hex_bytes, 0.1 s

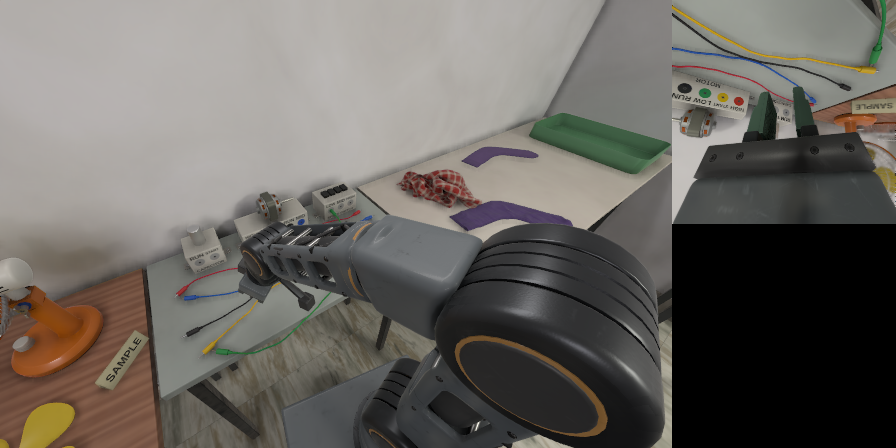R -165 479 324, -33 90 27, -35 16 -93, 24. Base. Camera 589, 0 68 73, 100 0 0

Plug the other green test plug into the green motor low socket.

7D195683F77D81676ABE9800800800
